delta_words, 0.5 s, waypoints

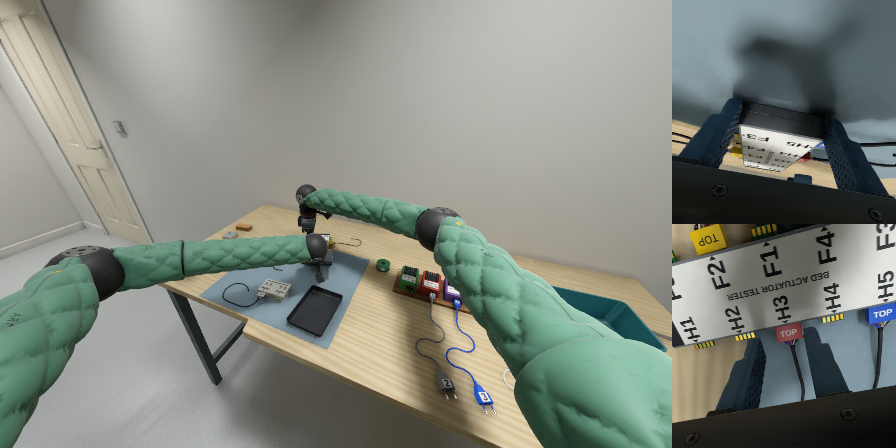R -108 551 835, 2 100 0, -2 0 -100, 33. L -66 581 717, 1 79 61, -100 -1 2, 69. Camera 600, 0 49 87, 100 0 0

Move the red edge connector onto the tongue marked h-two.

R left 10 down 31 near 4 tipaway 0 L right 1 down 7 tipnear 1 close 10
